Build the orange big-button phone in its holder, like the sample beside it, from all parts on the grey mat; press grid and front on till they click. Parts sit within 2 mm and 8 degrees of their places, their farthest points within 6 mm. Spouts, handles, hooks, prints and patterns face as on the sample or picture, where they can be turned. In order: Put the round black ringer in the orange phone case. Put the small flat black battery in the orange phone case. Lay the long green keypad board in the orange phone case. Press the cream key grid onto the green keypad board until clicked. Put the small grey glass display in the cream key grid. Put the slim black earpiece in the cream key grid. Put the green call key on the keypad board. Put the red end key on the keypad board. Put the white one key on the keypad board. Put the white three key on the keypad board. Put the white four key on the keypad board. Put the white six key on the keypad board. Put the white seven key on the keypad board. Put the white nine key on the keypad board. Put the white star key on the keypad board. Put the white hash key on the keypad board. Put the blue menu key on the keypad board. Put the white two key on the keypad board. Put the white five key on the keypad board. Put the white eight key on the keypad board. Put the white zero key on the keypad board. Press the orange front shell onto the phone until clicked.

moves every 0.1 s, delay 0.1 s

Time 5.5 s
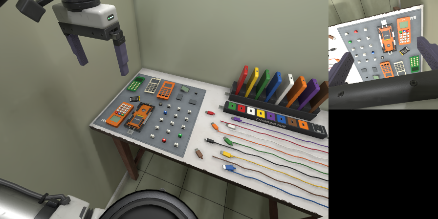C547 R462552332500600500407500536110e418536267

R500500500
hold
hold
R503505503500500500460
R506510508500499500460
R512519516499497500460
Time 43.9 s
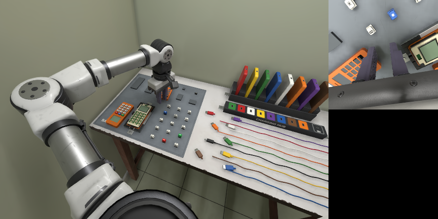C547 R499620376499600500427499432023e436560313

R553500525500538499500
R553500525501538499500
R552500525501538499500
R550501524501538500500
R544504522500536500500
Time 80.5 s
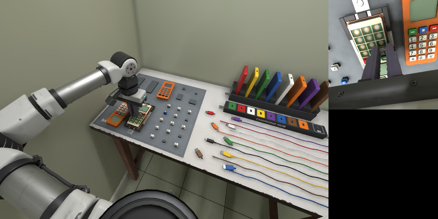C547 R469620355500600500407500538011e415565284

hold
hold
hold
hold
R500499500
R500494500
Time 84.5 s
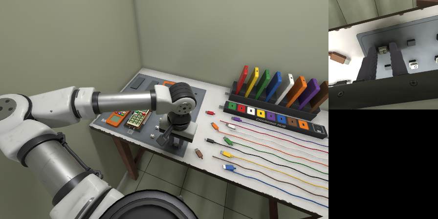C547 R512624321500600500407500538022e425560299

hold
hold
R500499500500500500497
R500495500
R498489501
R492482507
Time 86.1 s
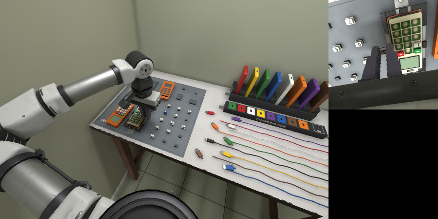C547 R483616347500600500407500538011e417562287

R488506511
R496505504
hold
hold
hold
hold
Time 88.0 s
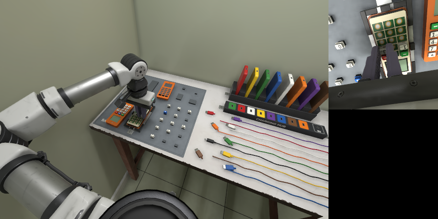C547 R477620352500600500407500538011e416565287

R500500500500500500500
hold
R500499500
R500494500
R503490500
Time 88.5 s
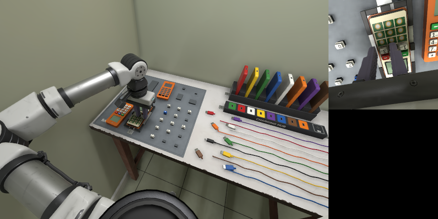C547 R477620352500600500407500538022e416565287

R517489503
R533492506
R546496508
R551499509
R554500509
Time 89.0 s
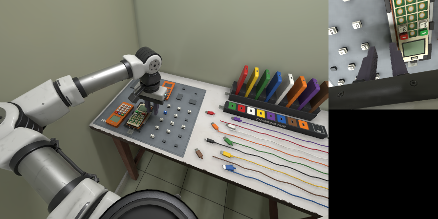C547 R491616355500600500407500538022e421562295

R554500510
R554500509
R553501509
R549503508
R542506508501501499500
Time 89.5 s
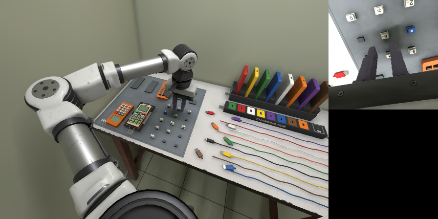C547 R516616359500600499407500538022e438560314

R528509505
R515510502
R504507501
R501503501500500500500
hold
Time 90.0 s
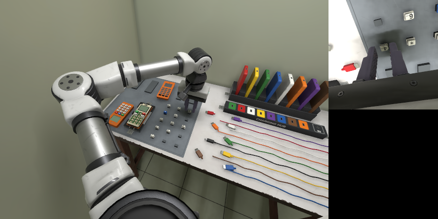C547 R528620361500600500408500538022e448562322

hold
hold
R499504500
R500507500
R500509500
R500507500
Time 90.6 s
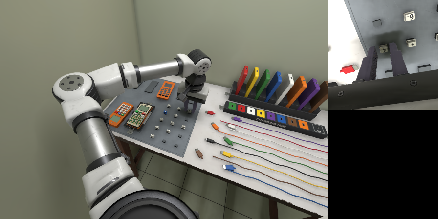C547 R528622362500600500408500538022e448563322

hold
hold
R500500500
R500500500499499501487
hold
R500500500500500500500
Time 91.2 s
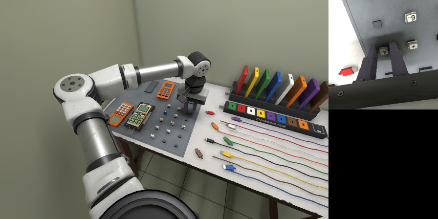C547 R528623362500600500407500538022e448563322

hold
hold
hold
R500497500
R500492500500500500497
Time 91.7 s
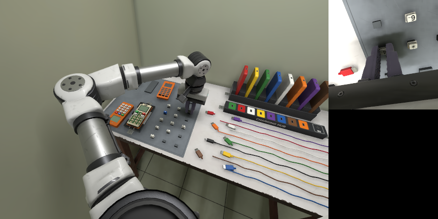C547 R528623362500600500407500538012e448563322

R494485499
R483479497
R468480495
R456488493
R448496493
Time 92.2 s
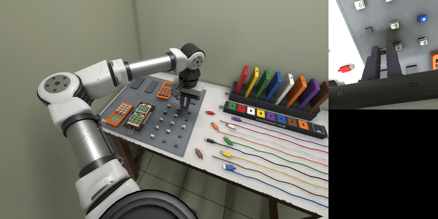C547 R519615360500600500407500538011e443560318

R446500492
R446500492
R446500492
R446500492
R446501492
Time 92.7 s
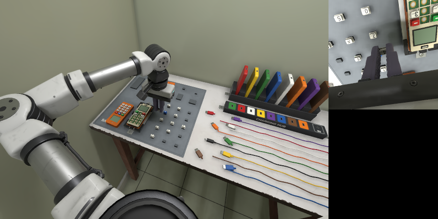C547 R492615356500600500407500538011e425561300

R449501492
R453502493
R464504495
R477507497
R489507498
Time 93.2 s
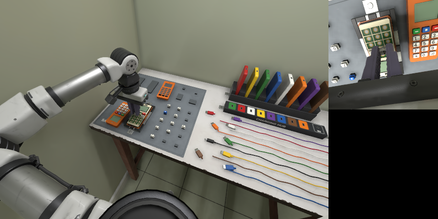C547 R470616353500600500407500538011e415563283

R496504499
hold
hold
R500503501
R499506501
R499507500500499500500
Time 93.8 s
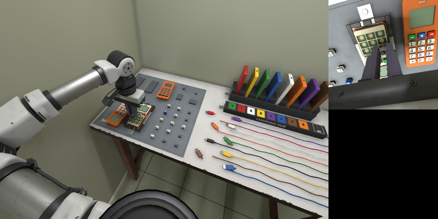C547 R468618352500600500407500538011e414565281

R500505500
R501503500
R501502500500500500511
R500501500
hold
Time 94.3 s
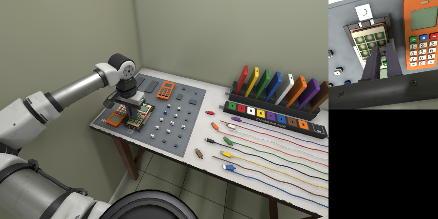C547 R468620352500600500407500537011e414566281

hold
hold
hold
R500499500
R501494500
R505489500
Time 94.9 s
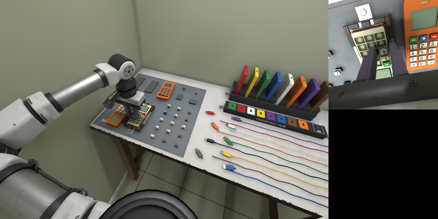C547 R468620352500600500407500537022e414566281

R520489502
R537493503
R551497504
R556499504
R558500504
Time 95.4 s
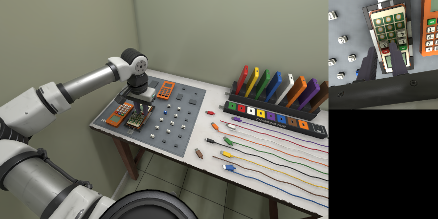C547 R481616353500600500407500537022e418563290

R558500504
R554502504
R548505504
R532509503
R517511502
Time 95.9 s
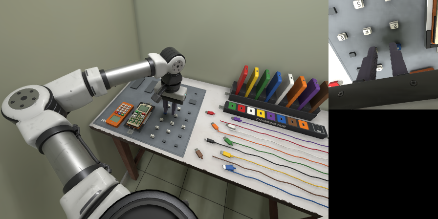C547 R508617356499600500407500537022e432561309

R506508500
hold
R500500500
hold
hold
hold
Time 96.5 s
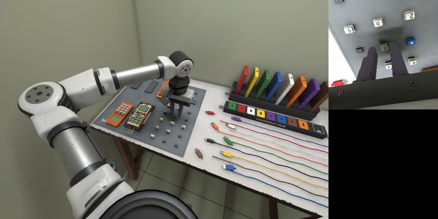C547 R513620356500600500407500537022e435562312

R499504500
R499508500500501500500
R499509500
R500507500
hold
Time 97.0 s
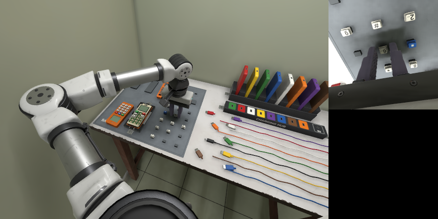C547 R513623356500600500407500538022e435563312

hold
R500500500
R500500500500500500487
hold
hold
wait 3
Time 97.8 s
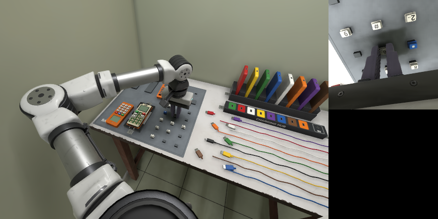C547 R513623356500600500407500538012e435564312

R500497500
R500492500500500500497
R494485499
R483479497
R469481495
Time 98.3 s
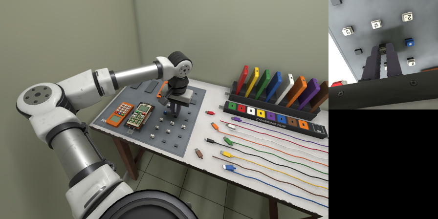C547 R511619356500600500408500538011e434562311

R458489492
R450496491
R448499490
R450501491
R455503492
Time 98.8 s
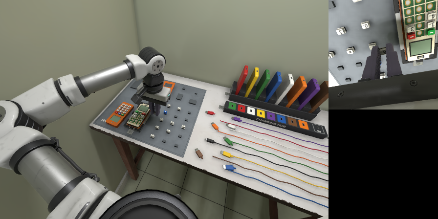C547 R489615352500600500407500538011e422561295

R464504494
R478506496
R490506498
R497504499
hold
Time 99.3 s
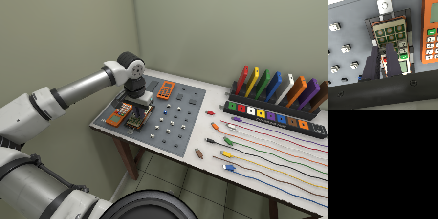C547 R476617349500600500408500538011e415564284

hold
hold
R500503500
R500506500
R500507500
R500506500
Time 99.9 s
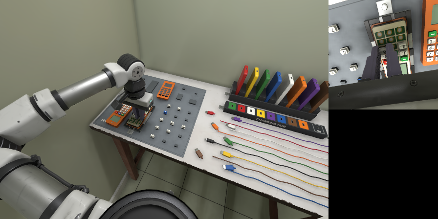C547 R476619349500600500407500538011e415564283

hold
R500502500500499500511
hold
R500501500500500500500
hold
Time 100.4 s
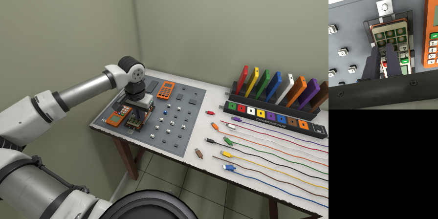C547 R476620349500600500407500537011e415565284

hold
hold
R500499500
R501493499
R503488495
R512489482
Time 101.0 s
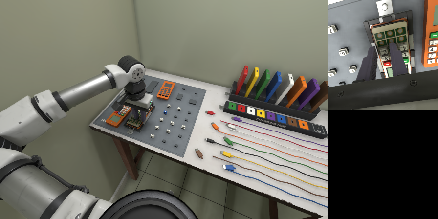C547 R476620349500600500407500538022e415565283

R522494468
R528499459
R527504460
R519509471
R510511484
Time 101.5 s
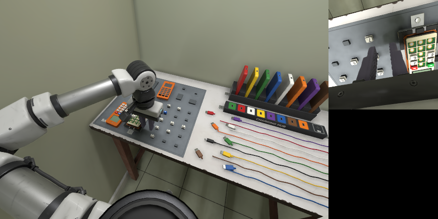C547 R486617334499600500407499538022e414562281

R504508494500500499500
hold
hold
hold
R500504500
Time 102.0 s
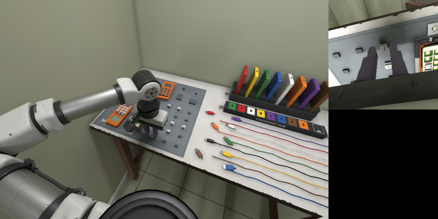C547 R489620330500600500407500538022e414563280

R500508500499500501500
R500509500
R500507500
R500504500
hold
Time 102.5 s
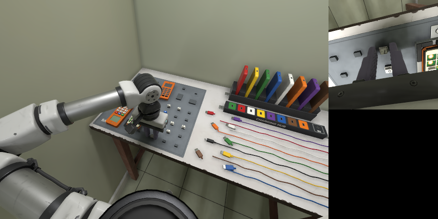C547 R489623330499600499407500538022e414564281

hold
R500500500500500500487
hold
hold
hold
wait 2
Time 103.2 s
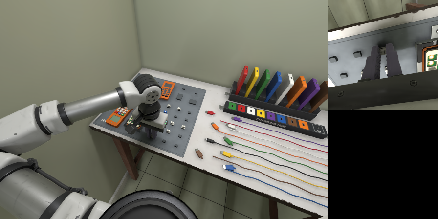C547 R489624330499600499407500538012e414565281

R500499500500500500497
R500494500
R498488501
R490481509
R480479517
R470484528
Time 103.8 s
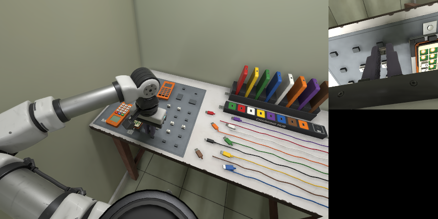C547 R486618332499600500407500538011e414563280

R463493533
R462500534
R465503530
R476506521
R486508512
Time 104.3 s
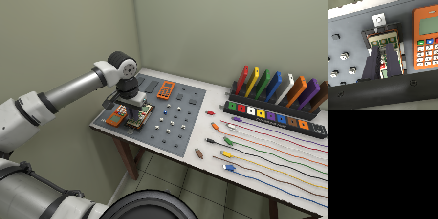C547 R469616347500600499407500538011e413563278

R495506505
hold
hold
hold
R500503500
R500506500
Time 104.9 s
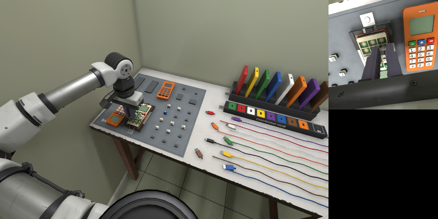C547 R467618349499600499407500538011e413565278

R500507500
R500505500
R500503500
R500502500501500500511
hold
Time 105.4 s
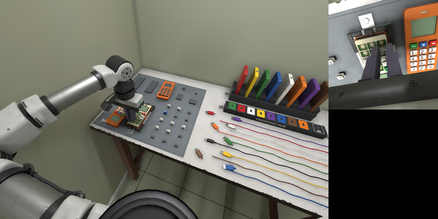C547 R467620349499600499407500538011e413566278

hold
hold
R500499500
R501494500
R504489500
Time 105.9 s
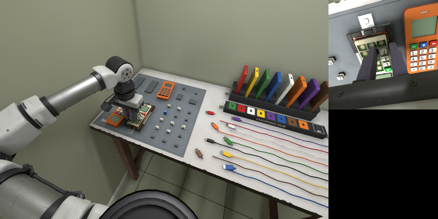C547 R467620349499600500407499538022e412566278

R518489498
R534492495
R548497492
R553499491
R555500491
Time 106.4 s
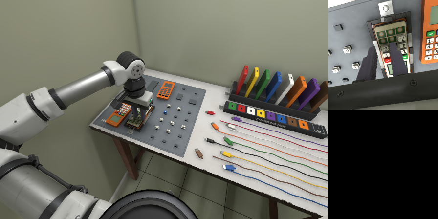C547 R476616348499600500407499538022e415563284

R555500491500500499500
R556500491
R555500491
R551502492
R544506493
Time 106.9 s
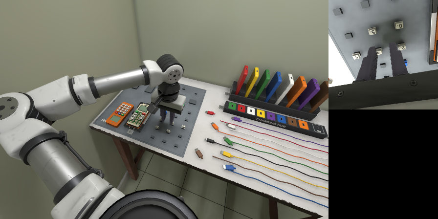C547 R507616343499600500407499538022e427560302

R530509495
R515511498
R505507499
R501503500
hold
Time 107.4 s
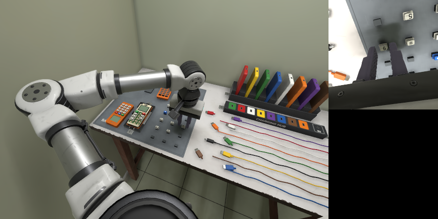C547 R520620341500600500407500537022e435560311

hold
hold
R500504500
R500508500499500500500
R500509500
R500507500
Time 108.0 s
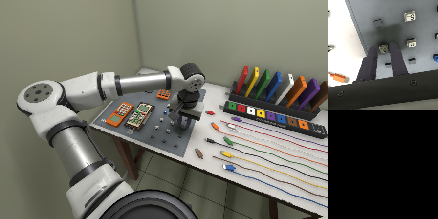C547 R520622341500600500407500538022e435561312

hold
hold
hold
R499500501500500500487
hold
R500500500
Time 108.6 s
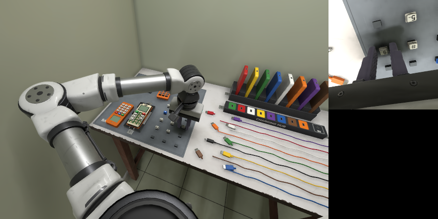C547 R520623341500600499407500538022e435562312

hold
hold
hold
R500496500500500500497
R499490500
R491483501
